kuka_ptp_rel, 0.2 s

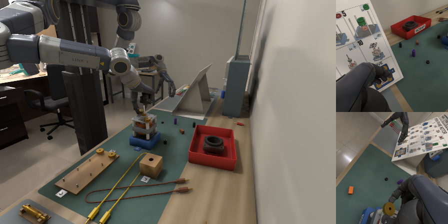R joints 42 67 -105 97 90 -50 -45, 379 -28 934, 0 0 -100, -9 100 0, 15, tips 16 26 123, 16 67 125, 7 45 63, -10 43 56, -22 41 51. L joints 10 -26 48 113 63 -87 -43, 242 306 903, 1 -42 -91, -100 -2 0, 95, tips 15 8 124, 21 -101 126, 4 -102 125, -13 -102 121, -28 -100 105. Torso joints 684. Base. Camera 855 -502 1202, -53 75 -39, 81 59 2

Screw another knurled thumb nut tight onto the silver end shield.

R: PTP_REL {A1 -0.21, A2 0.06, A3 0.16, A4 -0.08, A5 0.04, A6 -0.08, A7 0.13}
R: GRIP(16.2)
R: SET_thumb({thumb_x 0.2, thumb_y -1.6, thumb_z 0.0})
R: SET_index({index_x -0.1, index_y 2.5, index_z -0.1})
R: SET_middle({middle_x 0.0, middle_y -0.5, middle_z 4.6})
R: SET_ring({ring_x 0.1, ring_y -1.2, ring_z 2.2})
R: SET_little({little_x 0.6, little_y -1.8, little_z 1.8})
L: PTP_REL {A1 -0.05, A2 0.08, A3 0.05, A4 -0.07, A5 -0.04, A6 -0.04, A7 0.01}
